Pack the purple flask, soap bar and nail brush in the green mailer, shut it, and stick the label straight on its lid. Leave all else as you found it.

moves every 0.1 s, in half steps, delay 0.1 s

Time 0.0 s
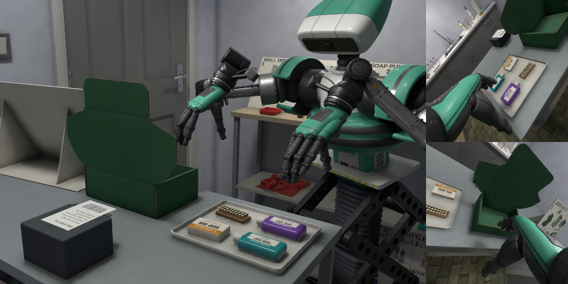C514 R495568517501600500414500449096t515488623i521606624m504606625r487607622l472604602e499552607 L549570457501600501586499551096t515512623i521394624m504394625r487393622l472396602e631571438

hold
B501497502
B503489508
B507478516
B510467523
B513457530
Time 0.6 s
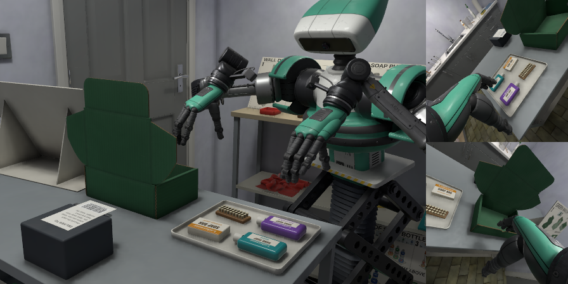C514 R492568517500600500416500446096t515488623i521606624m504606625r487607622l472604602e491552608 L548570460500600501584499554096t515512623i521394624m504394625r487393622l472396602e630571444

B516449536
B519443541
B521438545
B522435547
B522434547
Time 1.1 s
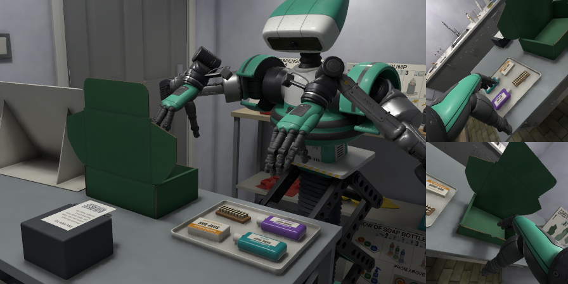C514 R475568520501600500425500434096t515488623i521606624m504606625r487607622l472604602e462552609 L539570471500600501575499566096t515512623i521394624m504394625r487393622l472396602e623571468

B522435546
B521438545
L500500498 B519444541
B516451535
B513459529
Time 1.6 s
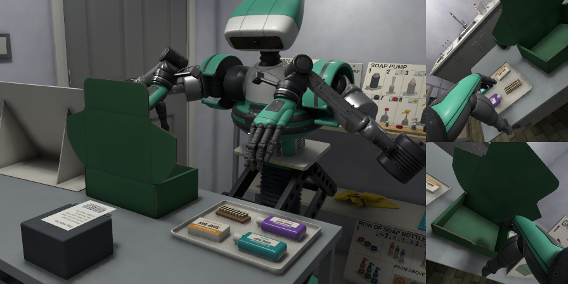C514 R457568519501600500436500423096t515488623i521606624m504606625r487607622l472604602e431552605 L528570481501600501564499577096t515512623i521394624m504394625r487393622l472396602e612571490

B509469522
B506480514
hold
hold
hold
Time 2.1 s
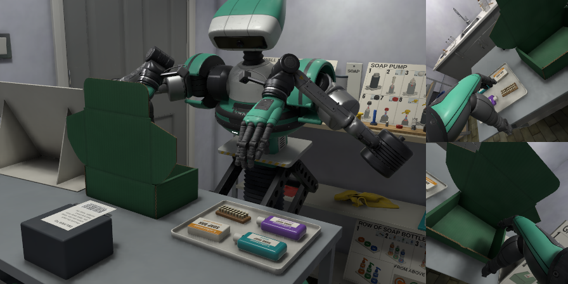C514 R452568518501600500439500420096t515488623i521606624m504606625r487607622l472604602e422552604 L525570483501600501561499580096t515512623i521394624m504394625r487393622l472396602e608571496

hold
hold
hold
hold
R502498500
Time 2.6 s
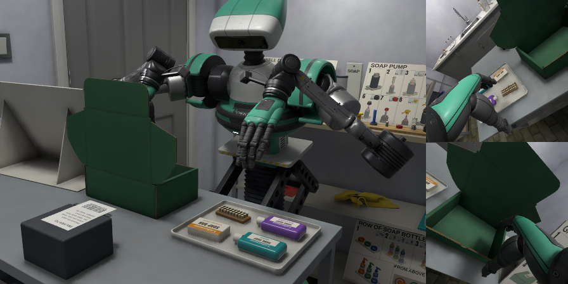C514 R452568518501600500439500420096t515488623i521606624m504606625r487607622l472604602e422552604 L525570483500600501561499580096t515512623i521394624m504394625r487393622l472396602e608571496

hold
hold
hold
R490468500t500505501i500495501m500494500r500495500l500496502 L509512473t500495501i500505501m500506500r500506500l500504502e535480509
R478434499502498500500t500511501i500489501m500489500r500489500l500492504 L520526443500498500500t500489501i500511501m500511500r500511500l500508504e562470517
R467404500504498501500t500511501i500488501m500488500r500488500l500493504e497434495 L533538416500496500500t500492501i500512501m500512500r500512500l500507504
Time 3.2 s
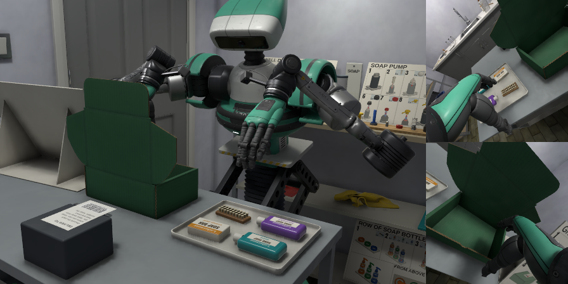C514 R451564518501600500440500420096t515491624i521602625m504602625r488603622l472601604e422549603 L526572480501600501561499580095t515509624i521398625m504398625r488397622l472398604e614568498

R461392499506498500500t500512500i500489500m500488500r500488500l500495502e498408501 L537548400t500494500i500505500m500505500r500505500l500505502
R455380499504498499500t500504500i500499500m500499500r500494500l501495502e503404503 L536554396498496501500t500499500i500499500m499500500r500504500l500504502e534510529
R455380499504498499500t500515500i500493500m500497500r500495500l501493503e508416500 L534558405t500490501i500504500m500502500
R452384492504498501500t500503500i500496500m500496500r500497500e515416498 L525558434t500498500i500502500
R445392482t500510500i500495500m500496500l500497501e522422487 L514550460t500492500i500503500
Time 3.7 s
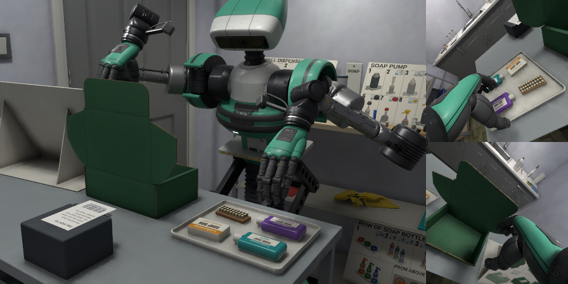C514 R440536518501600505441504419065t515509625i521588626m504591625r488589622l473591608e424526602 L535585456500600501558499581074t515497625i521408626m504406625r488407622l472406607e623569504

R435418463502498500500t500497500i500500499m500497500 L506532483t501482500i500509501m500506500
R428448449i500501500 Lt500502500i500499500m500501500
R433478446i500501500l499503499 Lm500499500
R448490454 Li500495499
R472498472
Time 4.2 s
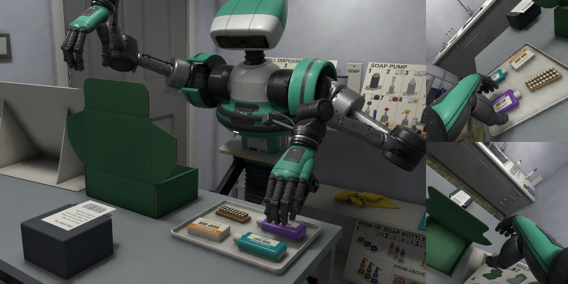C514 R424520507501600507442506419064t515508625i521587625m504587625r488587622l473587610e430517593 L536591453500600500558500581072t515496625i521409626m504409625r488408622l472406608e624570506

hold
R500500500
hold
L500502500t500499500i500503500m500503500r500503500l501503501
L499518498t500494500i500505500m500505500r500505500l501505501
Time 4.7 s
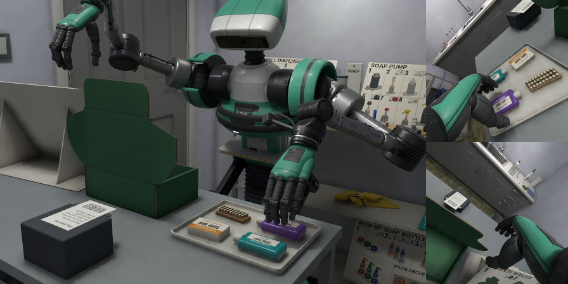C514 R422520505501600506442505419064t515508625i521587625m504587625r488587622l473588610e431517593 L536591453500600500558500581074t515498625i521408625m504408625r488408622l472407608e624570506

L499534498500498500500t500492500i500505500m500505500r500505500
L500538500t500497500i500505500m500505500r500505500l500505500
L500532500t500498500i500504500m500504500r500504500
L500524500i500502500m500501500r500503500
L500520500t500487499i500506500m500503500
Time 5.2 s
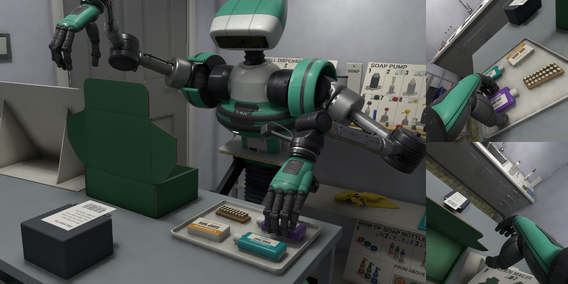C514 R422520505501600506442505419064t515508625i521587625m504587625r488587622l473588610e431517593 L536598452500600500558500582060t515491625i521416625m504416625r488415622l473415609e625572508

Lt500498500i500501500m500501500
L500510500t500491500i500505500m500504500
Lt501491500
Lt500493500i500502500m500502500
Li500503500m500503500r500509500l500508500
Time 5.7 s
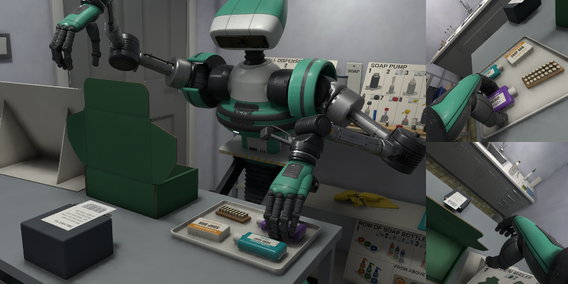C514 R422520505501600506442505419064t515508625i521587625m504587625r488587622l473588610e431517593 L536599453500600500558500582054t515489625i521421625m504419625r488416622l473415609e624572508

L500502498t501488499i500505500m500504500
L500496498t501485498i500507499m500505499r500507500l500507500
L500494498t501486498i500507499m500505499r500505500l500505500
Lt500487498i500509499m500505499r500503499l500505500
hold
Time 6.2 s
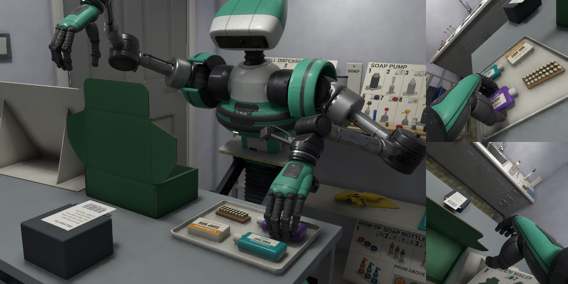C514 R422520504501600506442505419064t515508625i521587625m504587625r488587622l473588610e431517593 L536599452500600500558500582044t516483624i521424625m504423625r487424622l473425609e624572507

Li500509499r500503499
Lt500486498r500502500
L500494500
L500472502
L500448502
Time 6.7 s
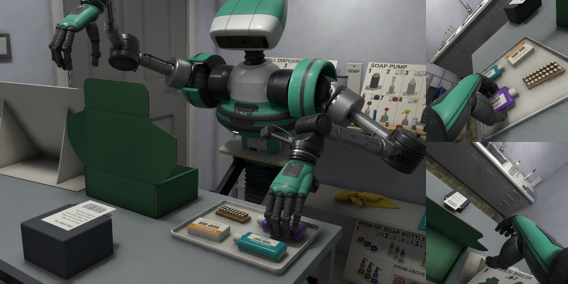C514 R422520505501600506442505419064t515508625i521587625m504587625r488587622l473588610e431517593 L536598452500600500558500582043t516483625i521425625m504424625r487425622l473427609e624572507

L500438500
L502444500
L502466500
Lt499486498m500503500
hold
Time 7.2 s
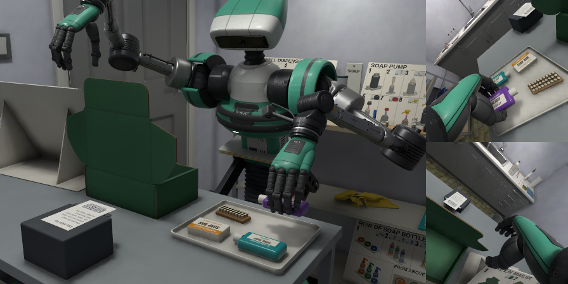C514 R422520505501600506442505419064t515508625i521587625m504587625r488587622l473588610e431517593 L536586452500600500557500582043t516483625i521425625m504425625r487425622l473427609e623569504

hold
L477482509
L454462519
L431444530
L418440539500502500500
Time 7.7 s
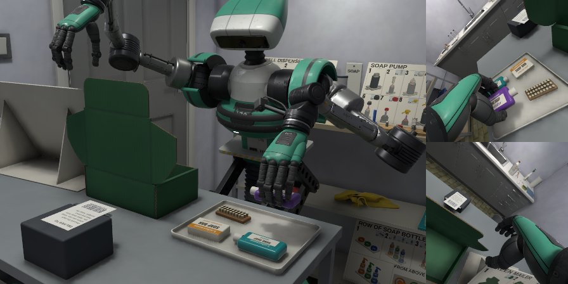C514 R422520505500600506442505419064t515508625i521587625m504587625r488587622l473588610e431517593 L528579456500600500557500582043t515483625i521425625m504425625r487425622l473427609e614570499

L405448551
L401464560
L397480567
L398490569
L398494571e402488486
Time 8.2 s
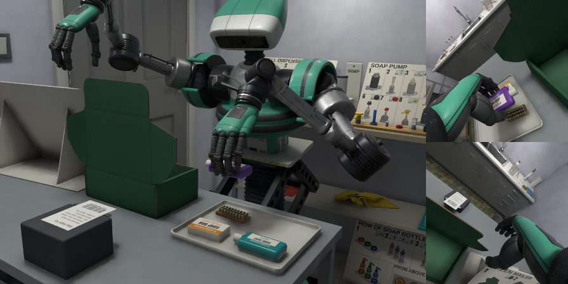C514 R422520505500600506442505419064t515508625i521587625m504587625r488587622l473588610e431517593 L502571471500600500558500581043t515483625i521425625m504425625r487425622l473427609e586572491

L399496574e408474487
L400496572e412464490
L400496572e406468503
L400494572e399478516
L397494573e396482528
